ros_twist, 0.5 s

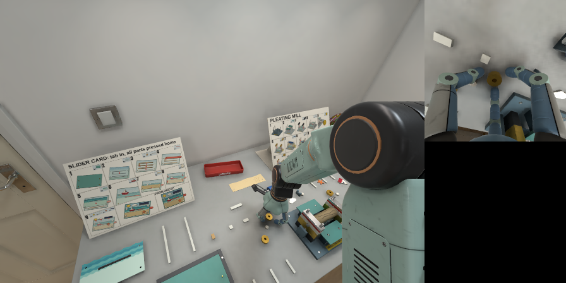R 385 -71 14, 1 0 -100, 24 -97 1, 44, tips 0 -31 146, 26 14 146, -26 14 146. Base. Camera 61 202 668, 79 -8 -60, -10 -100 0

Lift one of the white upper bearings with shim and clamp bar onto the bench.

twist: {linear: {x: 0.000, y: 0.000, z: 0.084}, angular: {x: 0.00, y: 0.00, z: 0.00}}
gripper: {position: 0.047}
thumb: {thumb_x: 0.000, thumb_y: 0.002, thumb_z: 0.002}
index: {index_x: 0.000, index_y: 0.000, index_z: 0.000}
middle: {middle_x: 0.001, middle_y: 0.000, middle_z: 0.002}
cmd_vel: {linear: {x: 0.000, y: 0.000}, angular: {z: 0.000}}
